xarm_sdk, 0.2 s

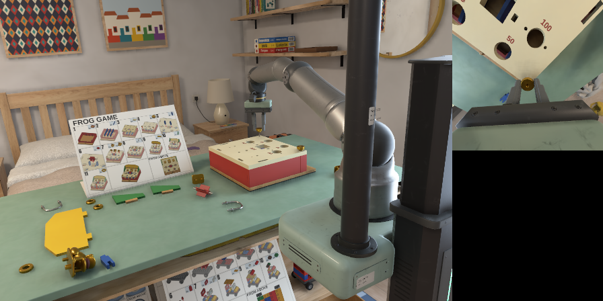R 745 -149 139, 0 0 -100, 68 74 0, 26. Base. Camera -510 645 502, 86 -43 -29, -46 -88 -7
arm.set_servo_cartesian([745.3, -148.5, 138.6, 180.0, 0.1, 137.3])
arm.set_gripper_position(204)
base.move(0.0, 0.0, 0.0)

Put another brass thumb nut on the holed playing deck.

arm.set_servo_cartesian([746.5, -149.4, 133.6, 180.0, 0.1, 137.5])
arm.set_gripper_position(113)
base.move(0.0, 0.1, 0.0)
